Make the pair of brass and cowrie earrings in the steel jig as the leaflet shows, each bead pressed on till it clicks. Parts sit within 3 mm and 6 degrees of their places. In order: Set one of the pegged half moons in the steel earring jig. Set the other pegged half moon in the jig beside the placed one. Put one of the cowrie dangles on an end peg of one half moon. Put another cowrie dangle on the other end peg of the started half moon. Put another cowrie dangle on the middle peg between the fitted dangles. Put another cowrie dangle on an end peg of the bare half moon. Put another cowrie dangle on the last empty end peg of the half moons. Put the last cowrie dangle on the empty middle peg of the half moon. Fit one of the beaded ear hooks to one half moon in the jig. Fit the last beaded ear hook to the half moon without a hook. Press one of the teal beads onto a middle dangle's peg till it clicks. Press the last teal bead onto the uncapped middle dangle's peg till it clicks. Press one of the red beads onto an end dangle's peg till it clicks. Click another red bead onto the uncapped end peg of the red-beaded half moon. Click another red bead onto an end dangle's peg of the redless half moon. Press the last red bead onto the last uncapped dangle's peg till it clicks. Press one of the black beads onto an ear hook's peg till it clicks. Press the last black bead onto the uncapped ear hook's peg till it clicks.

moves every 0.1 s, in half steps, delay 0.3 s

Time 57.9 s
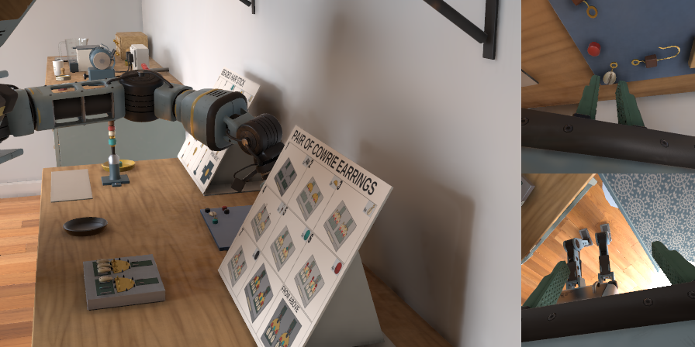C514 R390571502500600500476500403110e367536432 L525627616540591488530500595023e438562664

hold
hold
hold
L500500500500500500496
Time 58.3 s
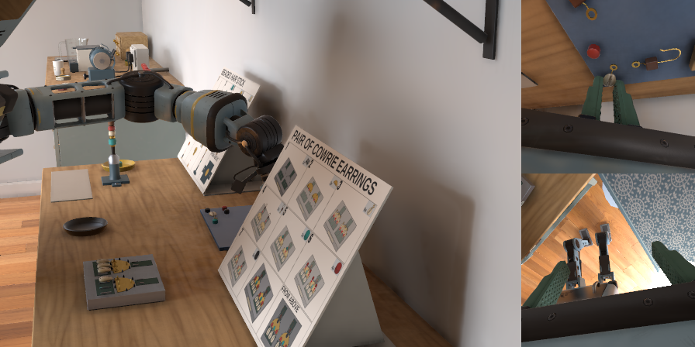C514 R390571502500600500476500403110e367536432 L525627616540591488530500595014e438562664

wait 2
L500492500
L499482498500502500500
L490466494499508498500
L476454486499518498500
L454458471500534500500
L432470458500550500500e479484532
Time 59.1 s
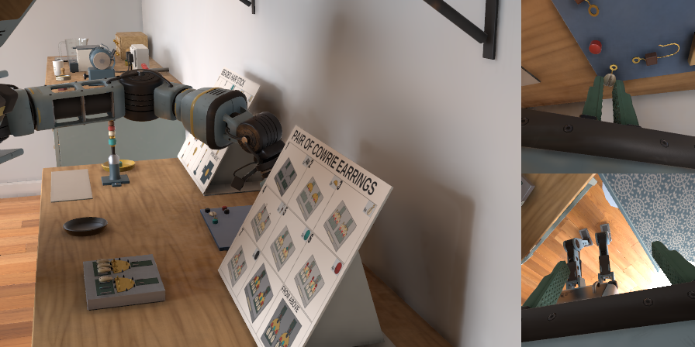C514 R390571502499600500476500403110e367536432 L525625616540591487532500595014e438562664

L417484446499562498500
L408494439497570499500
L405500434497574499500
L406500432497576499500
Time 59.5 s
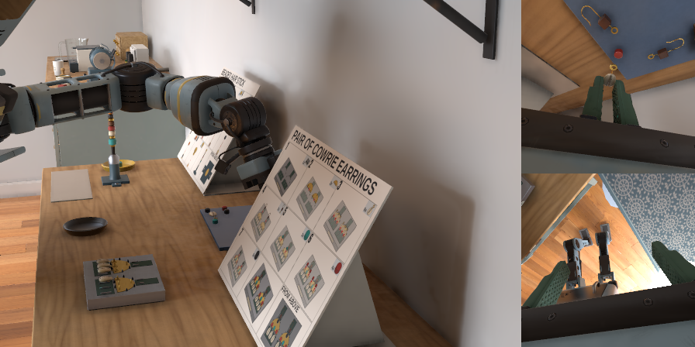C514 R390571502500600500476500403110e367536432 L513616608535590476558499581014e434558670

L405502430498576501500
L407502429498576501500
L410502427498576501500e517502477
L412500426498574501500
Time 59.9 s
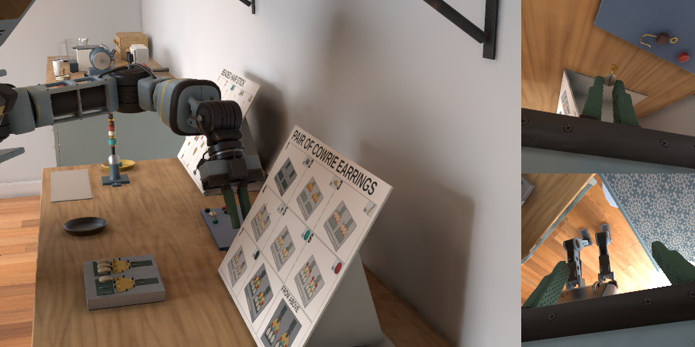C514 R390571502499600500476500403110e367536432 L492616594517590459593499538014e431560675

L413500423498576501500
L414500422497576502500
L416500421497576502500
L418502420498576501500e537504415
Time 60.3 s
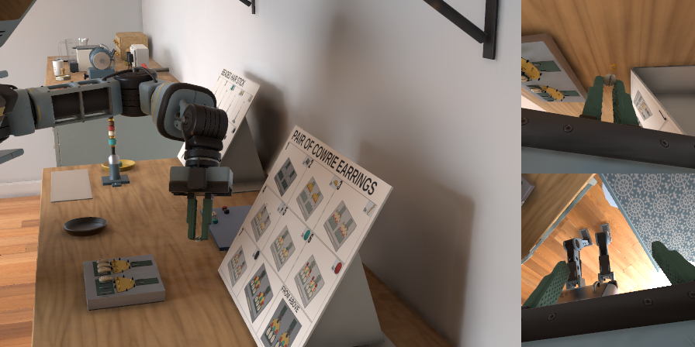C514 R390571502500600500476500403110e367536432 L472616578491589455598500481014e435561670

L420506416498576501500e534504402
L424510419498572501500e530510391
L433516427499564503500
L447518438499554503500
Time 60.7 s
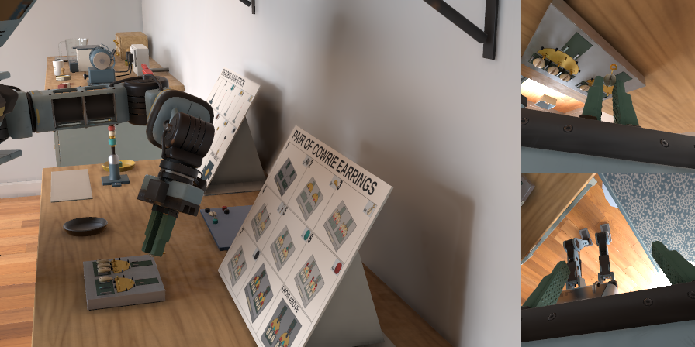C514 R390571502499600500476500403110e367536432 L453617560467588466571500429014e443563654

L465514458500536500500
L479510475500522500500
L490504490
L498502497500502500500
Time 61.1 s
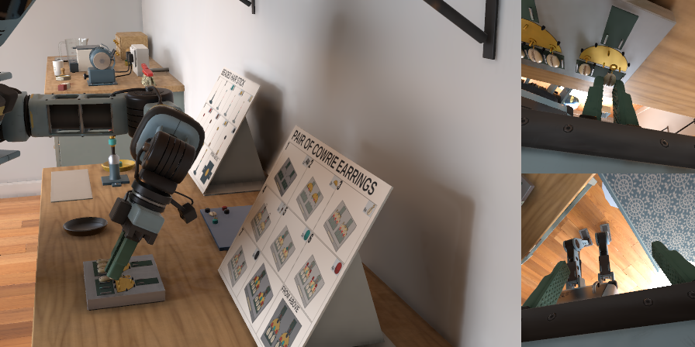C514 R390571502499600500476500403110e367536432 L439620545453587485532500405014e448566631

hold
hold
L498504501
L497508499
L497508499
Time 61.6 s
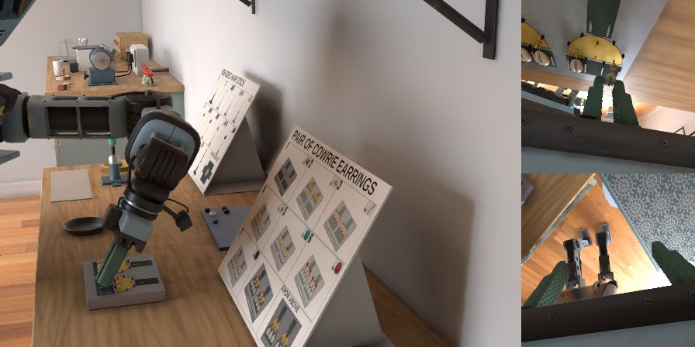C514 R390571502500600500476500403110e367536432 L438621543453587488526501403014e448567625

L500506500
L500504500
L502504499500500500510
L500502500500500500503
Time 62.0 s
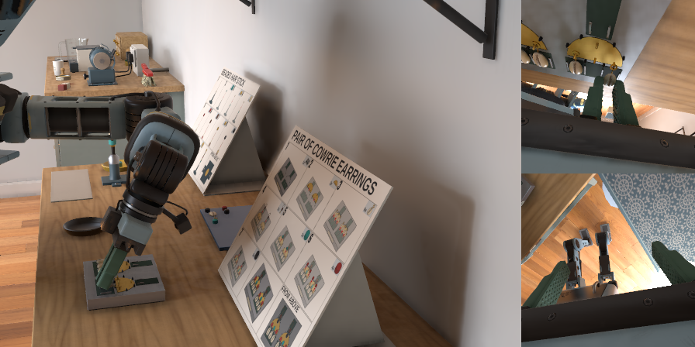C514 R390571502500600500476500403110e367536432 L437622542453587488526501403014e448568625

hold
hold
hold
hold
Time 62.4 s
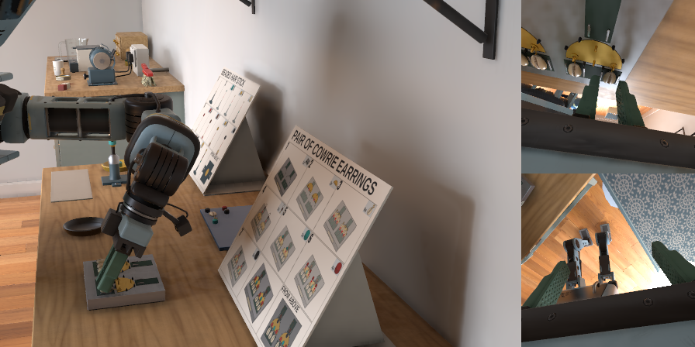C514 R390571502500600500476500403110e367536432 L437623542453587488526501403017e448568625

hold
L500494500
L501486502
L504480511499494498500
L510480526500488496506
L518484552503478494500e495476565
L526488577504468491500e489474589
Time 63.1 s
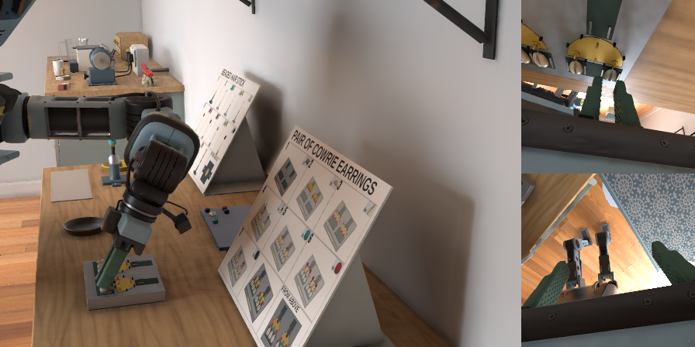C514 R390571502500600500476500403110e367536432 L437621543453587488526501403017e448567626

L531492595506460490500e478480611
L535496607507454489500e468484617
L538502612509452488500e459484613
L539500609509454488500e453486603
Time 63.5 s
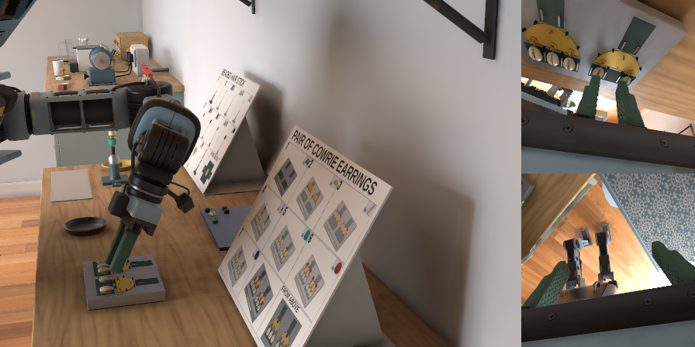C514 R390571502500600500476500403110e367536432 L441618554460590482541500409023e447563640

L538500612510454490500e448490591
L538500612511452491500e444496587
L538500612514452492500e444494576
L537502610515452494500e445498566
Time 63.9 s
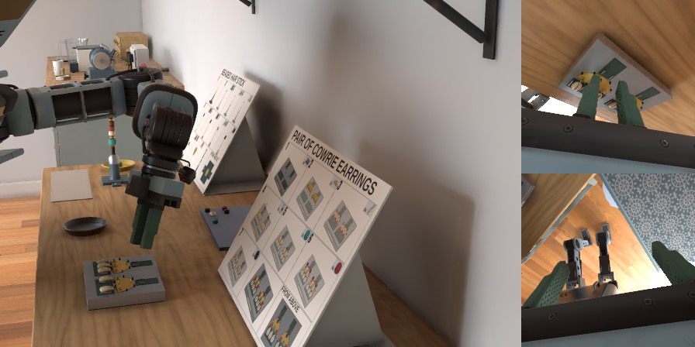C514 R390571502500600500476500403110e367536432 L450617578476594476571500429023e438559665

L539500609515452494500e447500556
L540500611514454497500
L540500611514454497500
L538502612515452498500
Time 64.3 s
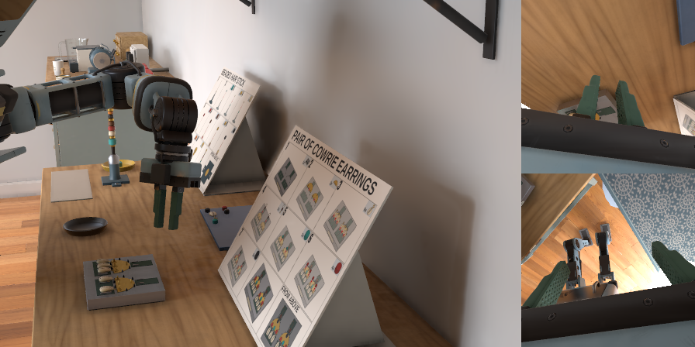C514 R390571502500600500476500403110e367536432 L458617603491597479592500460023e425559682

L540508611516452500500
L538518607516454500500
L533526594514460501500e485504513
L528528578511466503500e492500507
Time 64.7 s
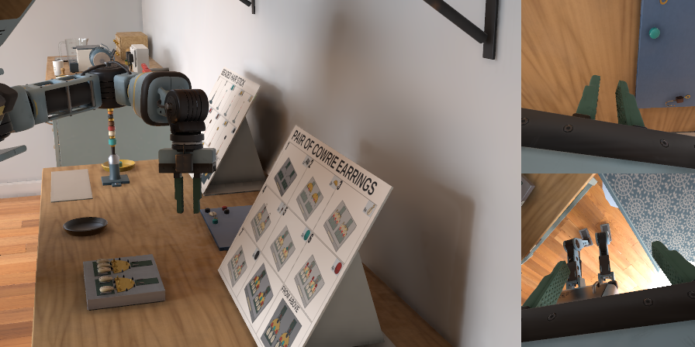C514 R390571502500600500476500403110e367536432 L467618628499599487600500496023e415560692

L520522555508476502500
L512516533505486502500
L505508513
hold
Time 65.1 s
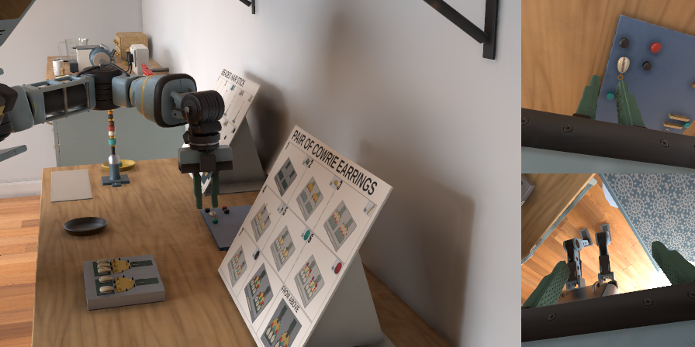C514 R390571502500600500476500403110e367536432 L475622649500600498596500527023e411562695

hold
hold
hold
L501506502
L501512502
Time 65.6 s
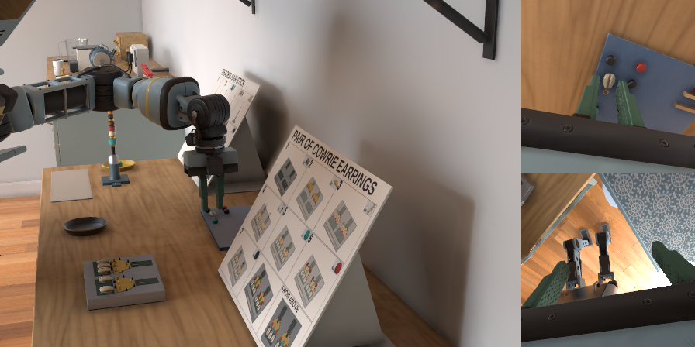C514 R390571502500600500476500403110e367536432 L476625653500600500594500533023e411562695

L501516502
L502514499
L500508500
L500504500
L500502500500498500488
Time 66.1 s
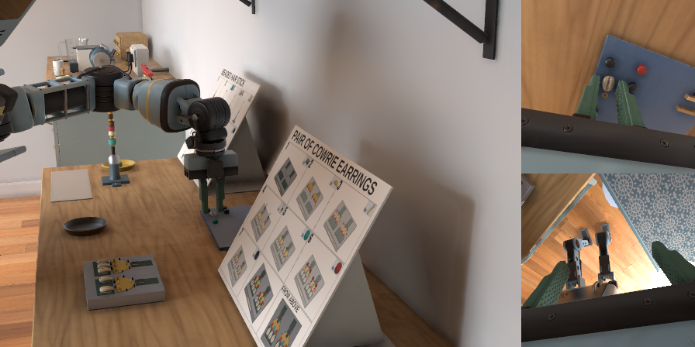C514 R390571502500600500476500403110e367536432 L476627653500600500594500533023e411563695

hold
hold
hold
hold
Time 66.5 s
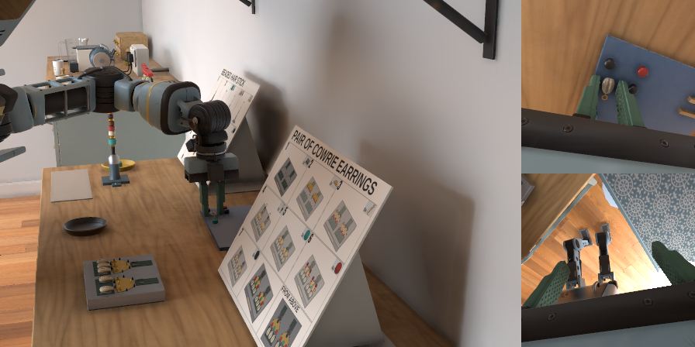C514 R390571502500600500476500403110e367536432 L476628653500600500594500534021e411563695

L500500500500500500496
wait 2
L500492500
L499482498
L495464487500496500500
L489452472500488500500
L478456446502478499500
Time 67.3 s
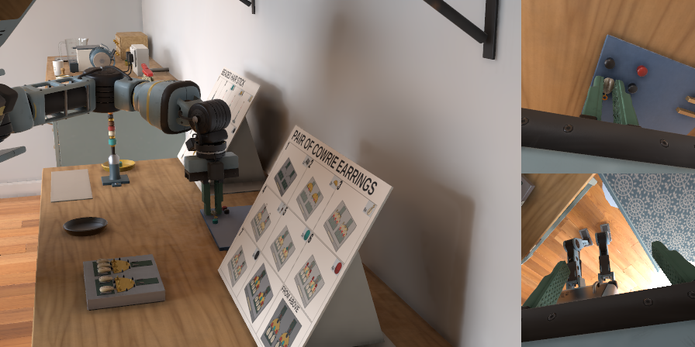C514 R390571502500600500476500403110e367536432 L476627653500600500594500534014e411563695

L470468418503468501500
Re500500500 L462482397501458502500e538480469
L458494386501454502500e546478460
L456500382502452503500e555484451
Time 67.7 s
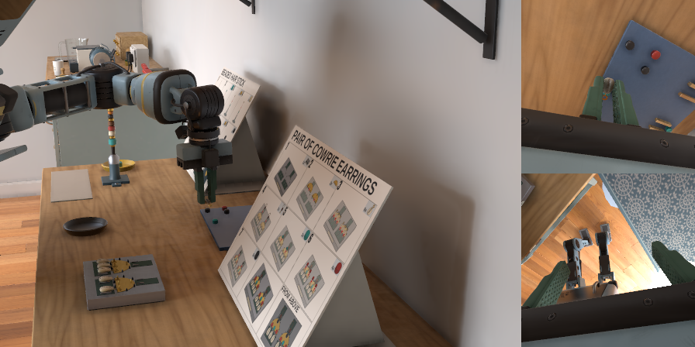C514 R390571502500600500476500403110e367536432 L473618644500600501589499546014e412561694

L458500381502450503500e556484445
L457500380499450503500e557482435
L455500381499450503500e557484426
L456500382499450503500e555484418
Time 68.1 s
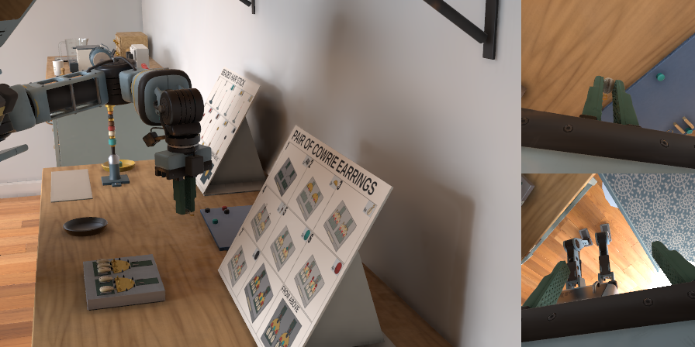C514 R390571502500600500476500403110e367536432 L463616619498600503568499573014e422557685

L457500380499450503500e553486408
L457500380501450502500e548482402
L455502381500450504500
L457504384499450503500
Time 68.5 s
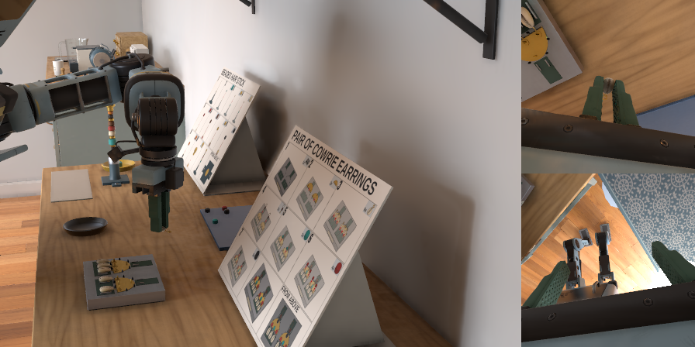C514 R390571502499600500476500403110e367536432 L454616592496600502536500593014e434553669

L460510385499452503500
L463518399499458503500
L469520414498464501500e510502421
L478516441498474501500e504500442
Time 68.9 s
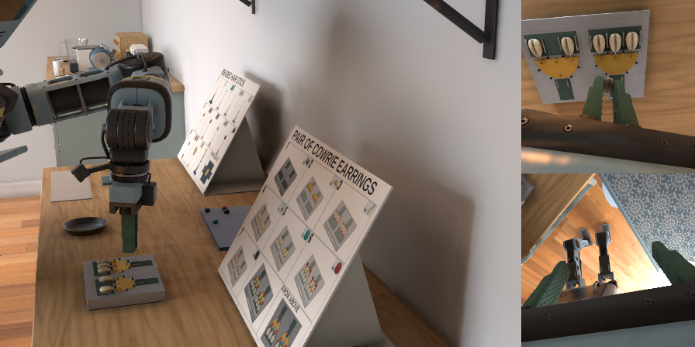C514 R390571502500600500476500403110e367536432 L444617566494600501499499600014e444550646

L488512467498486501500
L495508487498494501500
L500502496500498500500
hold
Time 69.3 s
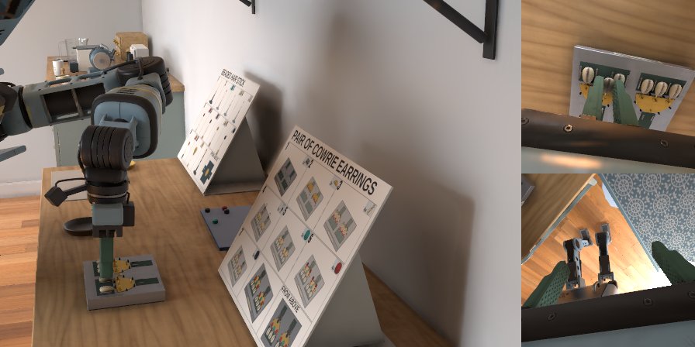C514 R390571502499600500476500403110e367535432 L437621549492600499476500597014e447551627

hold
L501502502
L504504502
L503506501
L500504500
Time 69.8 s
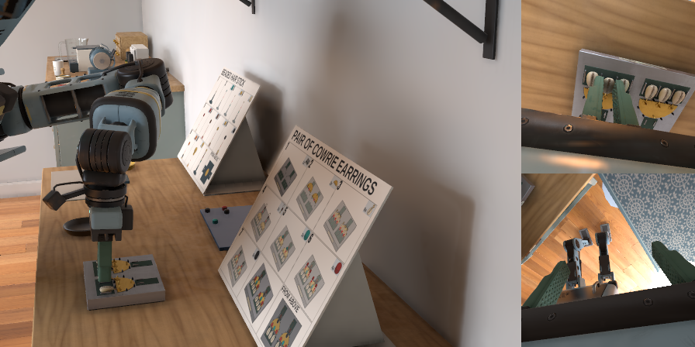C514 R390571502499600500476500403110e367535432 L437622548492600498474500597014e447551625

L498502501499500498500
L500502500499500498510
L500502500500500500503
hold
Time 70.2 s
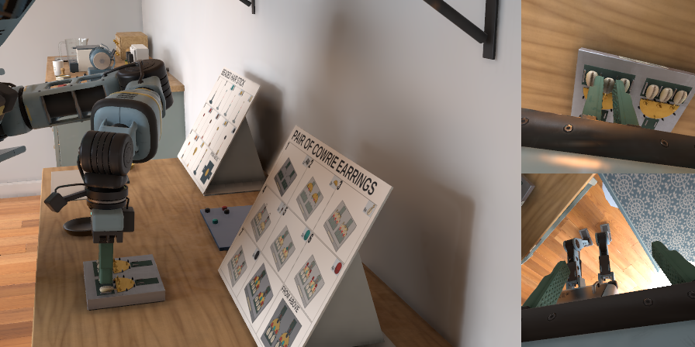C514 R390571502500600500476500403110e367535432 L438623548492600498474500597014e447552626

hold
hold
hold
hold
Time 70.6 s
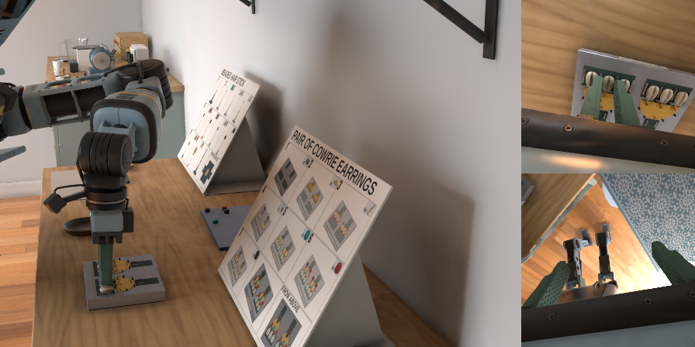C514 R390571502500600500476500403110e367535432 L438623548493600498474500597017e447552626

L500492500
L501486502
L509480508
L521480520500498500503
L539482540499496498500
L556488558501496497500
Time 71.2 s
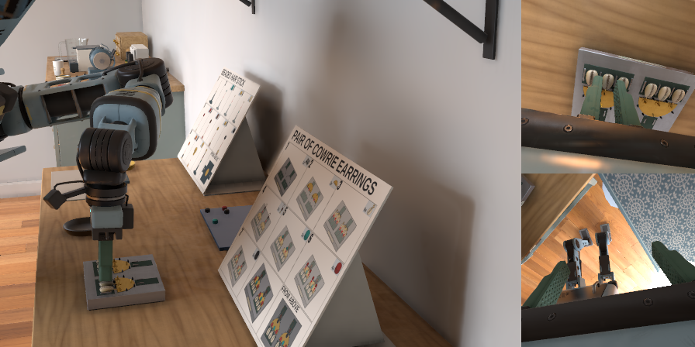C514 R390571502500600500476500403110e367535432 L438621549493600498475500597017e447551626

L571494572501494497500
L581498583501492497500
L583500586502494499500e485500566
L582502584502494496500
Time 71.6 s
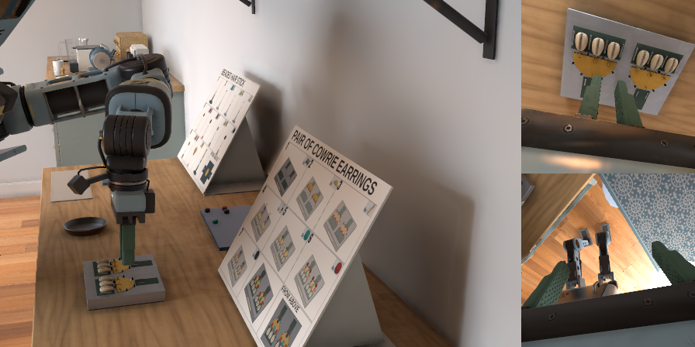C514 R390571502500600500476500403110e367535432 L448617559494600498472501596020e446550635

L582500584502492496500
L585498585501492497500
L585502585501494497500
L582502584502494496500
